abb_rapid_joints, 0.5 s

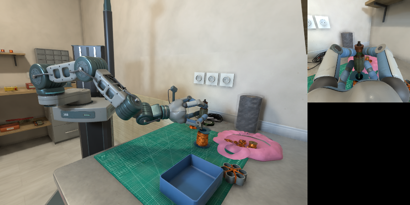R joints 15 -82 74 64 -49 -38 100, 282 659 175, -24 97 1, 69 18 -70, 37, tips 0 -22 155, 26 0 156, 0 33 156, -31 0 156. Torso joints 537. Camera 920 447 356, -97 0 -23, -1 100 2
MoveAbsJ [15.0,-82.5,74.3,64.3,-48.8,-37.7,100.3], vmax, fine, tool0;
g_MoveTo 36.9;
Set_thumb [0.0,-22.5,154.5];
Set_index [26.3,0.0,156.4];
Set_middle [0.0,33.5,156.3];
Set_ring [-30.5,0.0,156.2];
Set_torso [536.8];

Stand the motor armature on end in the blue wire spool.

MoveAbsJ [11.1,-78.5,83.0,58.8,-51.2,-40.0,96.8], vmax, fine, tool0;
g_MoveTo 22.1;
Set_thumb [0.0,-3.5,145.5];
Set_index [-16.7,3.0,125.5];
Set_middle [2.0,-9.5,130.3];
Set_ring [11.5,3.0,129.2];
